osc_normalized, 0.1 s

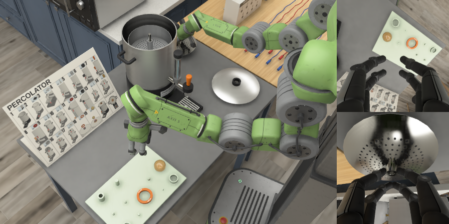R 696 -410 62, 51 -29 -81, 50 87 0, 19, tips 19 -20 146, 18 15 146, -18 4 146, -18 -6 146. L 494 299 211, 0 0 -100, -26 97 0, 30, tips 18 23 146, 18 -23 147, -18 -23 147, -18 23 146. Base. Camera 137 813 1256, 26 -53 -81, -89 -45 1

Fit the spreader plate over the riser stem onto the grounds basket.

[-0.007, -0.008, 0.146, 0.000, 0.000, 0.000, 0.94, 0.000, 0.000, 0.000, 0.000, 0.000, 0.000, 0.000, 0.000, 0.000, 0.000, 0.000, 0.000, 0.000, 0.000, 0.000, 0.000, 0.000, 0.000, 0.52, 0.000, 0.000, 0.000, 0.000, 0.000, 0.000, 0.000, 0.000, 0.000, 0.000, 0.000, 0.000, 0.000, 0.000, 0.000]
